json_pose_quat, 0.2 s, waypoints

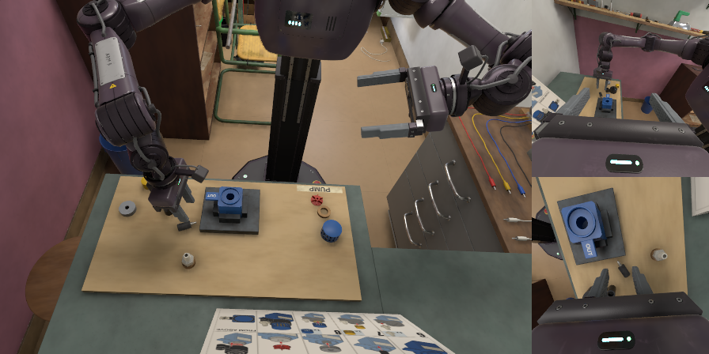R 535 -248 104, 1 21 -98, 100 -3 0, 42. L 447 96 393, -1 -96 -29, -99 -2 10, 110. Base. Camera 910 -61 783, -59 -1 -81, -10 99 6
{"right": {"position": [0.535, -0.248, 0.104], "rotation": [0.075, -0.715, -0.691, -0.077], "gripper": 0.042}, "left": {"position": [0.447, 0.096, 0.393], "rotation": [0.446, 0.595, -0.540, 0.395], "gripper": 0.110}, "base": [0.000, 0.000, 0.000]}

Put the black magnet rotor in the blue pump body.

{"right": {"position": [0.539, -0.254, 0.088], "rotation": [0.041, -0.631, -0.774, -0.037]}}
